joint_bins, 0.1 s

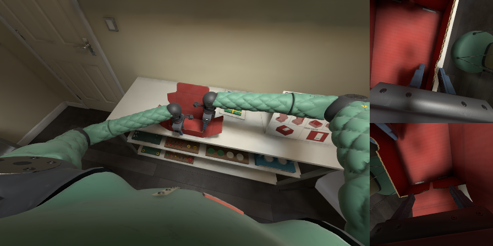R joints 75 31 -102 110 70 -76 -5, 637 -15 83, 0 0 -100, 100 -3 0, 85. L joints 30 44 -57 120 54 -85 -30, 566 133 34, 0 -21 -98, -100 2 0, 34. Torso joints 770. Base. Head 12 54. Camera 133 17 759, 57 12 -82, 21 -98 0

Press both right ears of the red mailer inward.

128 128 128 128 128 128 128 197 128 128 128 128 128 128 128 78 128 128 128 128 128 128
